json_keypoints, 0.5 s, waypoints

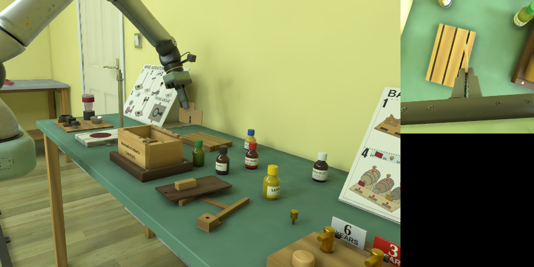R 645 -18 150, 17 -37 -92, -91 -41 0, 3. Camera -11 -947 332, 60 77 -24, 79 -61 3
{"arm": {"points": [625.1, 25.7, 259.4, 655.7, -13.5, 149.6, 634.5, -23.0, 149.5]}}

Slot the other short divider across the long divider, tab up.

{"arm": {"points": [509.8, -34.3, 295.2, 550.6, -50.4, 183.1, 539.5, -67.0, 183.2]}}
